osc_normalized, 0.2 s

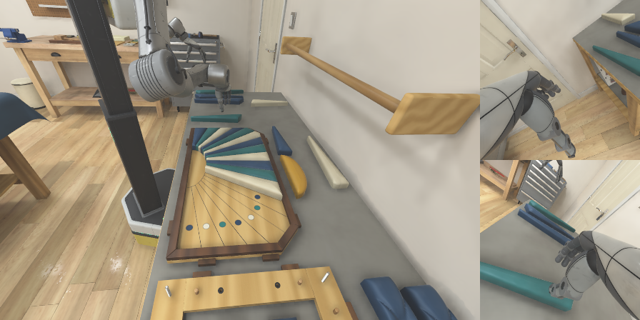R 322 -214 897, 14 11 -98, 64 75 17, 45, tips 14 20 134, 25 81 136, 7 81 135, -11 82 131. L 481 399 973, 0 0 -100, -91 42 0, 104, tips 9 10 133, 25 -112 135, 6 -113 135, -11 -113 131. Base. Camera -188 -1036 1296, 49 63 -61, 81 -58 5

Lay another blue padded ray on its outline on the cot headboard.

[0.144, 0.343, -0.015, -0.039, 0.039, 0.042, 0.14, 0.000, 0.000, 0.000, 0.000, 0.000, 0.000, 0.000, 0.000, 0.000, 0.000, 0.000, 0.000, 0.000, 0.000, 0.000, 0.000, 0.000, 0.000, -1.00, 0.000, 0.000, 0.000, 0.000, 0.000, 0.000, 0.000, 0.000, 0.000, 0.000, 0.000, 0.000, 0.000, 0.000, 0.000]
